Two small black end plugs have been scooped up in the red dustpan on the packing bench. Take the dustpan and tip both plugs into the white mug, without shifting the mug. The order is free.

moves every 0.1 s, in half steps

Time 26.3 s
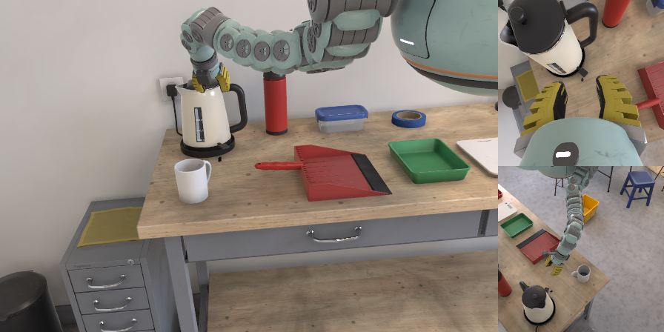C527 R468590552508583555599500485043e490552493

R500544500e500542500
R500538500e500538500
R500534500e500538500
R500540500e500542500
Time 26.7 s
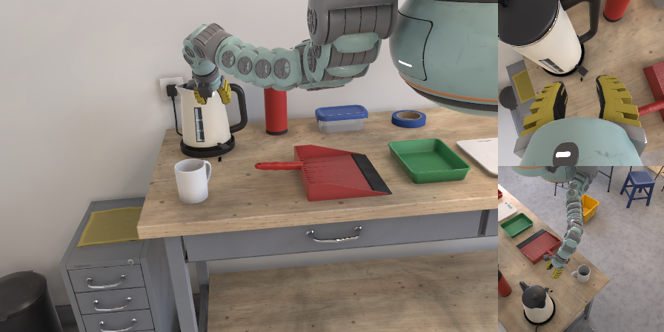C527 R468599552508583555599500485043e490561492

R500544500e499544502
R500542500e500542500
R500542500e500542500
R500542500e500542500
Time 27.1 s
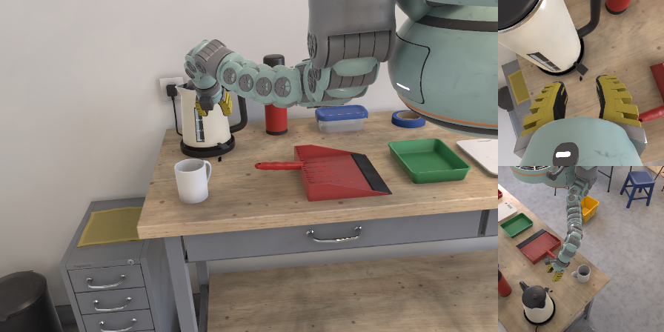C527 R468608552508583555599500485043e490570493

R500544500e500542500
R498540499e500540500
R500542500e500544500
R500546500e500546500
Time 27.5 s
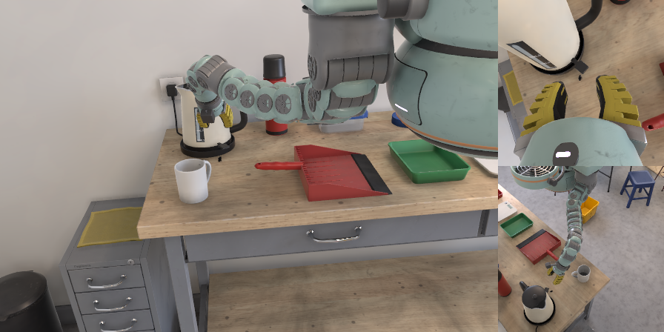C527 R468617552508583555599500485043e490579492

R500544500e500544500
R500544500e500544500
R500544500e500544500
R500544500e500544500
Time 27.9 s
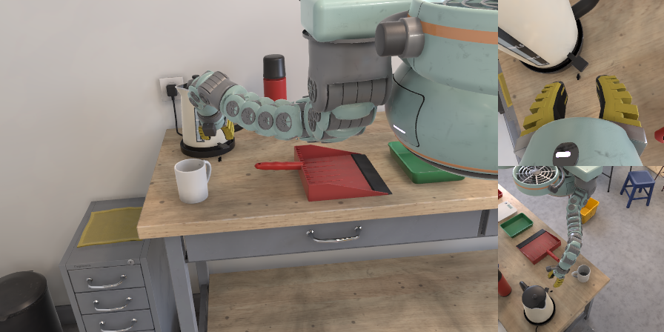C527 R468627552509583555599500485043e490588493

R500540500e500542500
R500534500e500538500
R500524500e499530502
R500514500
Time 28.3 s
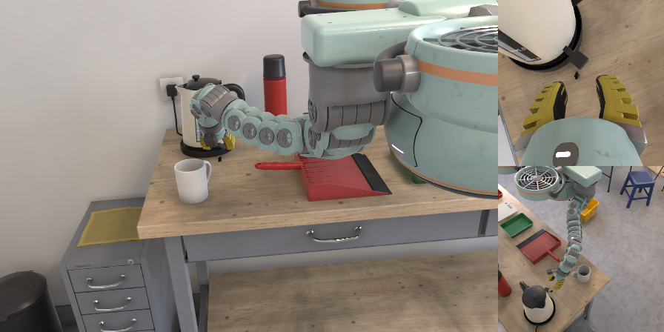C527 R468634552508583555599500485043e490596493

hold
hold
hold
hold
